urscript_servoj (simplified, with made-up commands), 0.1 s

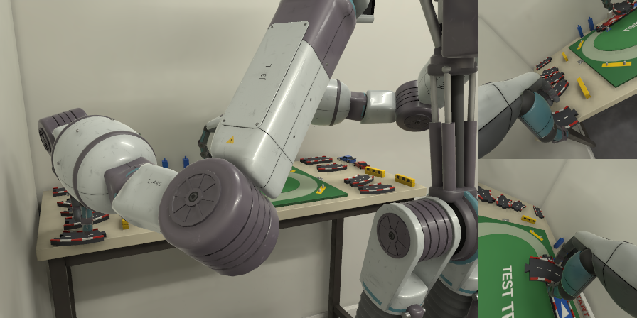R joints 52 12 -67 89 32 -55 15, 640 235 77, 12 8 -99, 61 78 13, 47, tips 21 22 153, 30 89 155, 6 90 155. L joints -24 31 41 110 55 -64 -19, 346 640 42, 1 0 -100, -100 -5 -1, 66, tips 21 -15 153, 30 -101 155, 6 -101 155. Torso joints 569. Base. Camera -653 627 418, 91 -33 -25, -34 -94 -1
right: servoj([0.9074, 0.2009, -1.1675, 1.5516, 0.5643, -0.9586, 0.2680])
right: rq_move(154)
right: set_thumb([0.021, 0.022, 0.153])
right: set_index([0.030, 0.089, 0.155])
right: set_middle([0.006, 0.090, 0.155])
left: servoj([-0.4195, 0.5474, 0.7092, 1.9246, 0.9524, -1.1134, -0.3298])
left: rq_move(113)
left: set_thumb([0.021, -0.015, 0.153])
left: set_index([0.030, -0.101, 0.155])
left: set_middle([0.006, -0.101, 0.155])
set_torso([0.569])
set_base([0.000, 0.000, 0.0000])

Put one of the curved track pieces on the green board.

right: servoj([0.8267, 0.0382, -1.1066, 1.4816, 0.2012, -1.0643, 0.6037])
right: rq_move(186)
right: set_thumb([0.022, 0.035, 0.151])
right: set_index([0.030, 0.082, 0.153])
right: set_middle([0.006, 0.087, 0.154])
left: servoj([-0.4196, 0.5471, 0.7098, 1.9237, 0.9544, -1.1125, -0.3313])
left: set_thumb([0.022, -0.014, 0.153])
left: set_index([0.030, -0.101, 0.154])
set_base([0.000, 0.000, -0.0001])
